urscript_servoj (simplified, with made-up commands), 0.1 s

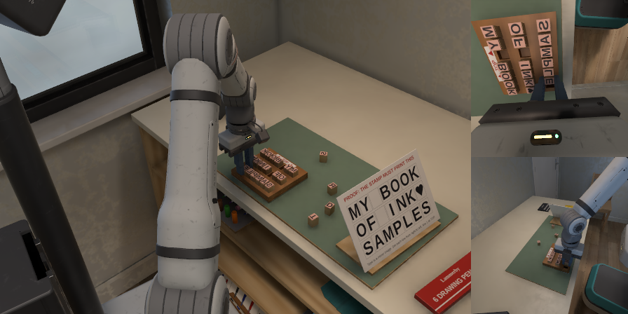R joints -50 33 104 0 42 -48, 399 404 46, 0 0 -100, -99 -14 0, 18. Torso joints 434. Camera -80 -481 876, 36 70 -62, 86 -51 -8
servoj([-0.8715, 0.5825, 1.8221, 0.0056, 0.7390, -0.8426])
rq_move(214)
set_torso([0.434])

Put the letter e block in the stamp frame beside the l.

servoj([-0.8714, 0.5823, 1.8232, 0.0059, 0.7376, -0.8428])
rq_move(186)
